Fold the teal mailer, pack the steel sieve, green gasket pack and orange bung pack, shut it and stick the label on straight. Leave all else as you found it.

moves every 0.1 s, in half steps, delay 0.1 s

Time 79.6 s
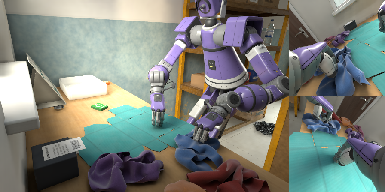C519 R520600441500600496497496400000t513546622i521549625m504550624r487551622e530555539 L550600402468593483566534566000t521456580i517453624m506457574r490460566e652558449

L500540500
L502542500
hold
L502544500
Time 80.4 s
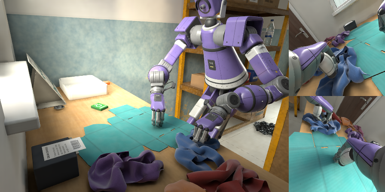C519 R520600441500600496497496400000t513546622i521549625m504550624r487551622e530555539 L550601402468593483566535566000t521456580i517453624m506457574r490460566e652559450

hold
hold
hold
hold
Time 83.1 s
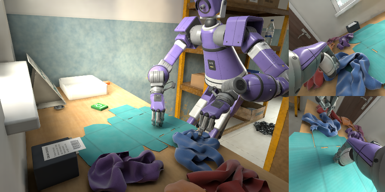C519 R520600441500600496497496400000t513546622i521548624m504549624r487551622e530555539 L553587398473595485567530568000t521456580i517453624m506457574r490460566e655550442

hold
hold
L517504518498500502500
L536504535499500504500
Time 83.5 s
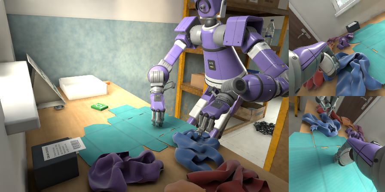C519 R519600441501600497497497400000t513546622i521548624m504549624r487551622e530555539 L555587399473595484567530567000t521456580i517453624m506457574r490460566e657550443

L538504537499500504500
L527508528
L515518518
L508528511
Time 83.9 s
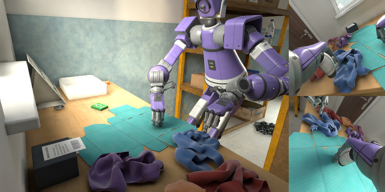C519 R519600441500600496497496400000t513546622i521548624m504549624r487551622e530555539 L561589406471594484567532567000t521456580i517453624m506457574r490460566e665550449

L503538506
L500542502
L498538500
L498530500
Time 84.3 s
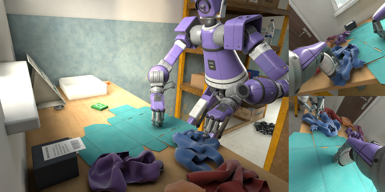C519 R519600441500600496497497400000t513546622i521548624m504549624r487551622e530555539 L562596408471594484567532567000t521456580i517453624m506457574r490460566e664554452

L498524498e498504502
L498524498
L497514496
hold
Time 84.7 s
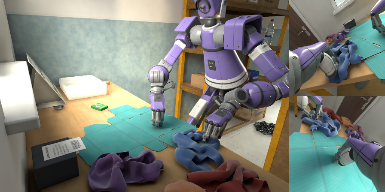C519 R519600441500600496497496400000t513546622i521548624m504549624r487551622e530555539 L562600407471594484567532567000t521456580i517453624m506457574r490460566e664555453

L498504498
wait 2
L498510498
L498516498i500498501
L498520498
L498526498
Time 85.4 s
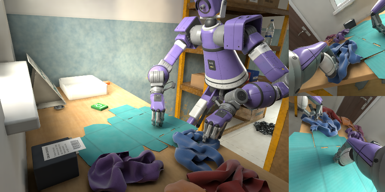C519 R520600441500600496497496400000t513546622i521548624m504549624r487551622e530555539 L562600407470594483566533567000t521456580i517453624m506457574r490460566e664555453

L500532500i499497501
L500536500i499496501
L500540500
L500542500i499495502
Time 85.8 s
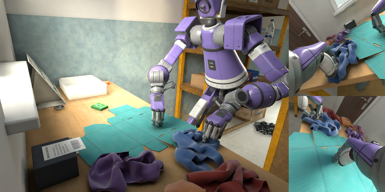C519 R520600441500600496497496400000t513547622i521549625m504549624r487551622e530555539 L562600407469593482566534567000t521456580i518455624m506457574r490460566e664555453

L500542502503500495500i499495502
L500540502i499495501
L498542502i500497501
L498542502i499497501
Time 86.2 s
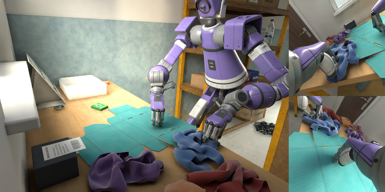C519 R519600441500600496497496400000t513547622i521548624m504549624r487551622e530555539 L562600407469593482566535566000t521456580i517452625m506457574r490460566e664556454

L499542504
Li500498500
Li500499500
L497544505
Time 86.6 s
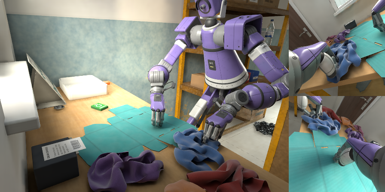C519 R519600441500600496497496400000t513547622i521548624m504549624r487551622e530555539 L562600407468593481566536566000t521456580i517449625m506457574r490460566e664556454

Li500501500
Li500501500
Li500502500
Li500501500
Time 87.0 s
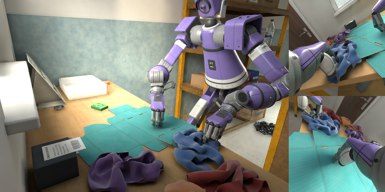C519 R519600441500600496497496400000t513547622i521548624m504549624r487551622e530555539 L562600406468593481566536566000t521456580i517450625m506457574r490460566e664556454

Li500502499
hold
hold
Li501506498
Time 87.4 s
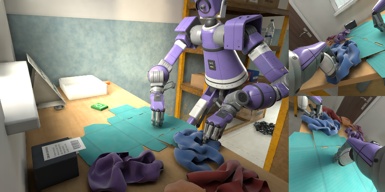C519 R519600441500600496497496400000t513547622i521548624m504549624r487551622e530555539 L562600406468593481566536566000t521456580i517450625m506457574r490460566e664556454

Li501505499
Li501506498
Li501504499
Li500502499
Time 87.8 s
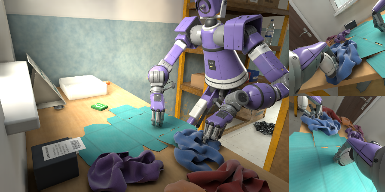C519 R519600441500600496497496400000t513547622i521548624m504549624r487551622e530555539 L562600406468593481566536566000t521456580i517451625m506457574r490460566e664556454

L497538509
L500524510509500493500
L502510510511502490500
L501494504
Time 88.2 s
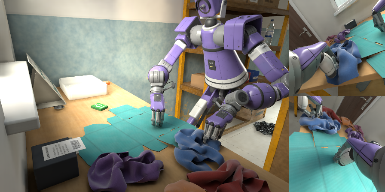C519 R519600441500600496497496400000t513546622i521548624m504549624r487551622e530555539 L562600407470594483567533567000t521456580i517450625m506457574r490460566e664554452

L500482498505500495500i501503499
L497468490i500501500
L491464483i500499500
L484464474
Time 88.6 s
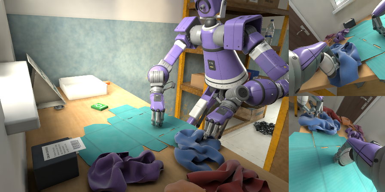C519 R519600441500600497497497400000t513546622i521548624m504549624r487551622e530555539 L562595407473595486568529568000t521456580i518455624m506457574r490460566e664550448

L477464467i500498501
L472464460i500500501
L474468462
L484482476i500499500
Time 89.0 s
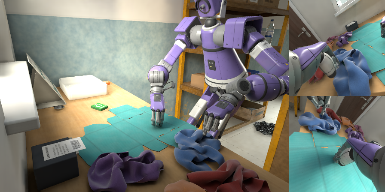C519 R519600441500600497497497400000t513546622i521548624m504549624r487551622e530555539 L558587400473595486568529568000t521456580i518453624m506457574r490460566e659546442

Li499498501
Li499498501
hold
hold
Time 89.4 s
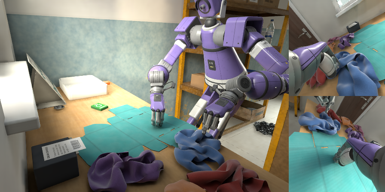C519 R519600441500600497497497400000t513546622i521548624m504549624r487551622e530555539 L557585398473595486568529568000t521456580i517453624m506457574r490460566e659546441

hold
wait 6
L503506520498502500500
L508508541496502503500
L509510545494500503500
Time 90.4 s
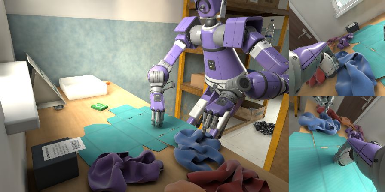C519 R519600441500600497497497400000t513546622i521548624m504549624r487551622e530555539 L558586403472595485568531567000t521456580i517453624m506457574r490460566e661547444

L504514538496500503500
L498524529
L495534523
L495540517
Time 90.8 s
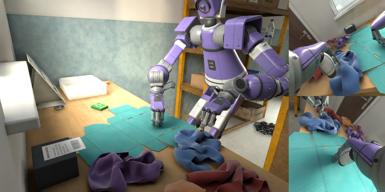C519 R519600441500600497497497400000t513546622i521548624m504549624r487551622e530555539 L558590410470594484568533566000t521456580i517453624m506457574r490460566e663552449

L496542511
L497538505
L496534501
L496530499
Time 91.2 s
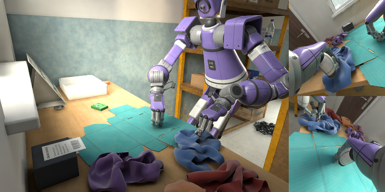C519 R519600441500600497497497400000t513546622i521548624m504549624r487551622e530555539 L558597412471594484568533566000t521456580i517453624m506457574r490460566e662557453

L498526498
L498516498e500498500
Le501494496
hold
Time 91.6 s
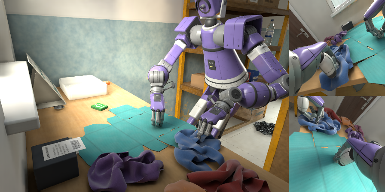C519 R519600441500600497497497400000t513546622i521548624m504549624r487551622e530554539 L558599412470594483568533566000t521456580i517453624m506457574r490460566e661557454

Li500498501
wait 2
L498516498i499498501
L498522498
L500528498i499497501
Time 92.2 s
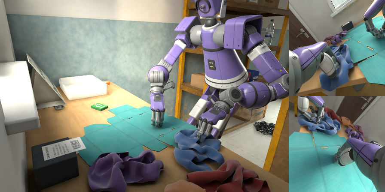C519 R519600441500600497497497400000t513547622i521548624m504549624r487551622e530554539 L558599412470594483567534566000t521456580i517453624m506457574r490460566e661557454

L500534500
L500538500
L500542500i499495502
L500544500
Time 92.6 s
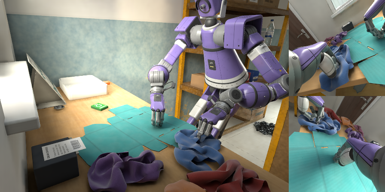C519 R519600441500600496497496400000t513547622i521548624m504549624r487551622e530554539 L557599411468593482567535565000t521456580i518454624m506457574r490460566e661557454

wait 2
Li499494502
hold
L500546500
Li499493502
L500544500
Li499492502
R497540507
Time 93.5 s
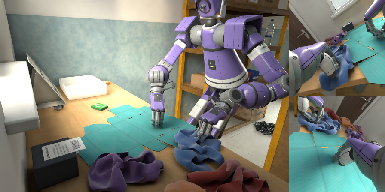C519 R519600441500600496497496400000t513547622i521548624m504549624r487551622e530554539 L558600412468593482567535565000t521456580i517454624m506457574r490460566e661557454

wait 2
L502530502505500493500i498491503
L505514503507500491500
L504498499507498491500i499492502
L501484494i499496501
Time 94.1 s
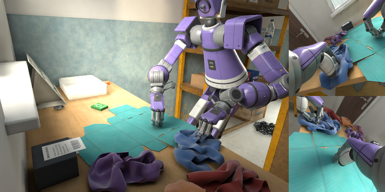C519 R519600441500600496497496400000t513546622i521548624m504549624r487551622e530554539 L558600413471594484568532566000t521456580i516448626m506457574r490460566e662556453

R497538509 L500470486502500498500i500498500
L498466476i500503499
L494462462i501505499
L492462449
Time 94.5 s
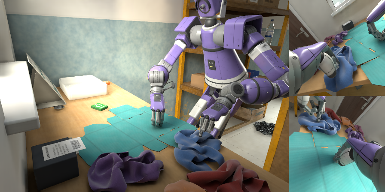C519 R519600441500600497497497400000t513547622i521548624m504549624r487551622e530554539 L559593409473595485568530567000t521456580i517451625m506457574r490460566e662551448

L488462435
L487466431
L490476451
hold
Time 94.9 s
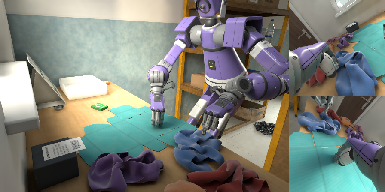C519 R519600441500600497497497400000t513546622i521548624m504549624r487551622e530554539 L557585396473595485568530567000t521456580i517452625m506457574r490460566e659544440

hold
hold
L482496517500500502500
L467486533498500502500
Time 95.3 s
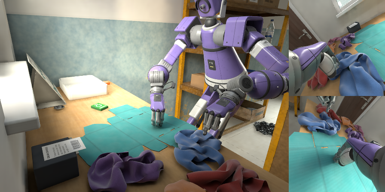C519 R519600441500600497497497400000t513547622i521548624m504549624r487551622e530554539 L556584397472595485568530567000t521456580i517452625m506457574r490460566e658545441

L458480541498500502500
L461482538498500502500
L475490524
L489498508
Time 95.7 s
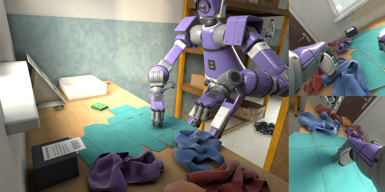C519 R519600441500600497497497400000t513547622i521548624m504549624r487551622e530554539 L549580405471594484568532566000t521456580i517452625m506457574r490460566e653550442

hold
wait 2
Lt498500510i498487503m500499505r500500501
Lt496514532i498459503m499488524r499498515
Lt496542541i501431491m497454540r498475542
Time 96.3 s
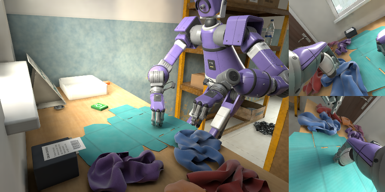C519 R519600441500600497497497400000t513547622i521548624m504549624r487551622e530554539 L549579405471594484568532566000t520456586i516445627m506456577r490460567e653550442

Lt496571522i501436481m498423529r498438546
Lt497567497i505461482m499426508r499413520
Lt497541486i504487491
Lt498516489i504493494
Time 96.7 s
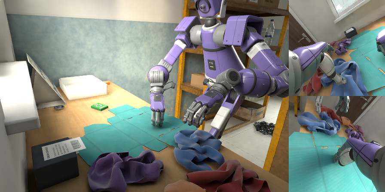C519 R519600441500600497497497400000t513547622i521548624m504549624r487551622e530554539 L549580405471594484568532566096t516525616i519375611m504378612r488388614e653550442

Lt500507494r500491494
Lt501503496
Lt501497502i500503503m500503503r500503503
L490504502506500489500t500494505i500505504m500505504
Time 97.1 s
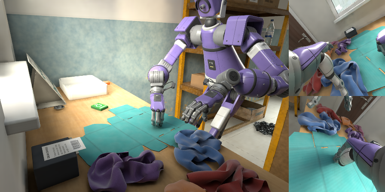C519 R519600441500600497497497400000t513547622i521548624m504549624r487551622e530554539 L549580405471594484568532566096t515536607i521370607m504370609r488370605e653550442

L481504507511502478500t500492506i500507506m500507506r500507506
L477504510512502476500t500490507i500510508m500511508r500510508
L479508509513502478500t500491506i500511509m500512509r500512509
L481510509511502480500i500513508m500512508r500512508
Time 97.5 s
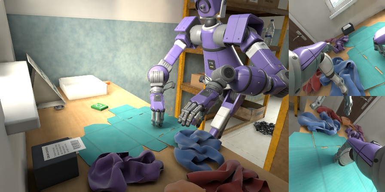C519 R519600441500600497497497400000t513547622i521548624m504549624r487551622e530554539 L546580408484598492572518567096t515526615i521380615m504380617r488379613e644549438

L483510507509500482500t500496503i500514508m500512507r500513507
L483512507510500484500t500497502i500513506m500512504r500513504
L485514506506500487500t500495502i500512503m500512502r500512502
L487516506505500491500t500492504i500512502m500511501r500511501
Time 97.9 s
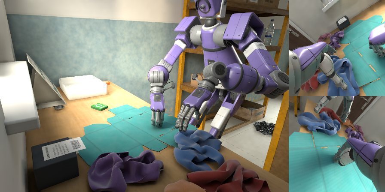C519 R519600441500600497497497400000t513547622i521548624m504549624r487551622e530554539 L543582410496600499573504568096t515519619i521396625m504395625r488396621e635550437

L488516504503500495500t500491504i500511500m500512500r500512500
L489522506t500490504i500511500m500512500r500512500
L491528505t500489502i500510500m500512500r500511500
L492532503t500491501i500503500m500505500r499505500
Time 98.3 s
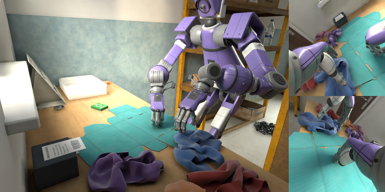C519 R519600441500600497497497400000t513547622i521548624m504549624r487551622e530554539 L541586412499600501574500568083t515509624i521411626m504411625r488411621e633552438

L496534501t500490500i500503500m500505500r499504500
L496538501t500489500i500503500r500502500e503506504
L498540498t500489500
L497538496t500498500m500502500r500505500
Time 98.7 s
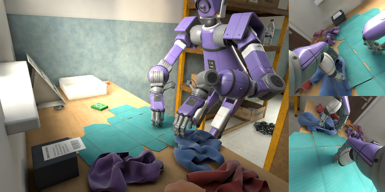C519 R519600441500600497497497400000t513547622i521548624m504549624r487551622e530555539 L541593412499600500574500568064t515495625i521416626m504417625r487416622e633554439

L498540498t501489500i500508499m500506499r500507500
L500526498t501480498i500513498m500509499r500507500
L499512496i500512498m500508499r500505500
Lt501478497i500511498m500509499r500506500
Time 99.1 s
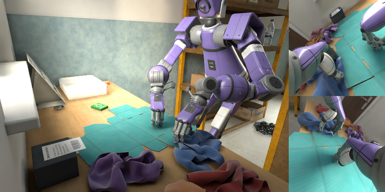C519 R519600441500600496497496400000t513547622i521548624m504549624r487551622e530555539 L541598413499600501574500568047t515488624i521426624m504424624r488423622e633555440

Lt502471493i499514497m500512498r500508500
Lt503471493i499513498m500511499r500508500
Lt503472493i500511498m500509499r500508500
Lt502484495i500510498m500509499r500509500
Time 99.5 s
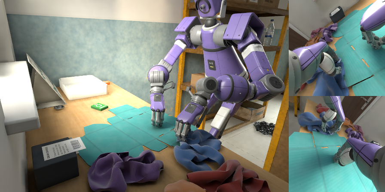C519 R519600441500600497497497400000t513547622i521548624m504549624r487551622e530555539 L541598412500600501574500568013t516466621i520440622m504436623r488432622e633555440

Lt502483494i500511497m500509499r500508500
Lt502483494i499511497m500509499r500507500
Lt502481493i499511497m501508499r500506500
Lt502480492i500512496m501508498r500505500
